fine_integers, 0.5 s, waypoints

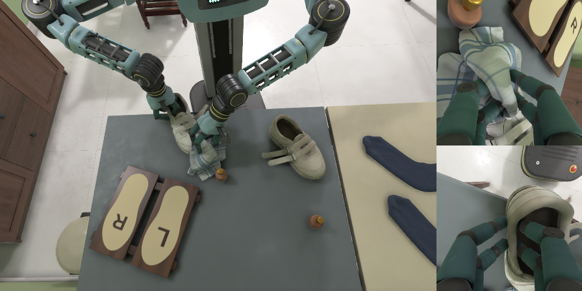R 337 -280 54, 0 0 -100, -15 99 0, 0, tips 19 -7 130, 19 9 130, -19 6 131, -19 -8 130. L 493 -199 68, 23 -56 -80, 6 -81 58, 0, tips 19 5 132, 19 -10 132, -19 -4 131, -19 9 133. Base. Camera 818 -168 795, -39 4 -92, 23 97 -6
33663,-28004,5366,2435,-31282,-6,0,1858,-735,13007,1857,860,13029,-1857,650,13061,-1857,-757,13009,49290,-19852,6849,25103,1748,2723,0,1930,469,13223,1857,-953,13249,-1857,-358,13055,-1857,904,13289,0,0,0

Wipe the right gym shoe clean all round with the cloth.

33727,-28067,5391,2423,-31317,-82,0,1827,1710,11543,1857,-2836,10232,-1857,-2763,10339,-1857,2633,10520,47244,-14153,11793,24928,3304,2224,0,1806,-2436,11205,1857,3266,10041,-1857,3180,10170,-1857,-3306,9990,40,-12,-1
